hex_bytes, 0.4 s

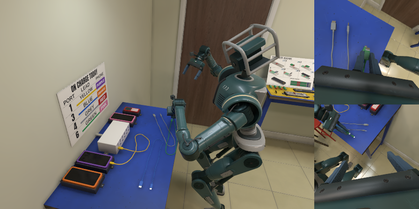R 261 524 1281, -46 82 -34, -60 0 80, 110. L 139 723 1034, -2 82 57, 100 -1 6, 15. Base. Camera 782, 2 52 85, 100 -4 0

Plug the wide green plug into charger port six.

80080080080080080000071E5426DBA1680D4F8FFF800800800
